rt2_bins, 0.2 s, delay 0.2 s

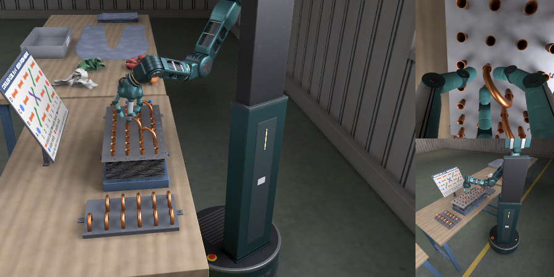R 60 533 182, 18 8 -98, -79 -59 -19, 29, tips 0 -23 152, 20 11 152, -20 11 152. Base. Camera -1284 1243 869, 68 -57 -46, -62 -78 3

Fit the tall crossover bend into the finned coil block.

0 156 120 129 124 134 126 205 128 128 128 128 128 128 128 128 128 128 128 128
